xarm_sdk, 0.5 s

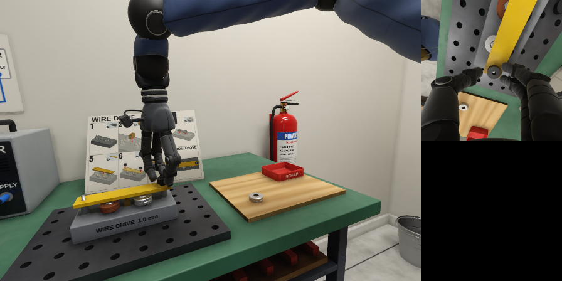R 599 -573 100, 0 0 -100, 72 -69 0, 37, tips 0 -30 176, 15 29 178, -15 29 178. Base. Camera 408 -115 266, 14 -97 -18, -99 -13 -6
arm.set_servo_cartesian([598.6, -572.7, 99.9, -179.9, 0.0, 46.4])
arm.set_gripper_position(206)
arm.move_thumb(0.0, -30.5, 176.5)
arm.move_index(15.2, 28.9, 178.3)
arm.move_middle(-15.2, 28.9, 178.3)
base.move(0.0, 0.0, 0.0)

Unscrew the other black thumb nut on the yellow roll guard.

arm.set_servo_cartesian([598.5, -573.3, 95.1, -180.0, -0.3, 46.6])
arm.set_gripper_position(40)
arm.move_thumb(0.0, -21.9, 175.2)
arm.move_index(15.2, 20.2, 177.0)
arm.move_middle(-15.2, 20.7, 177.0)
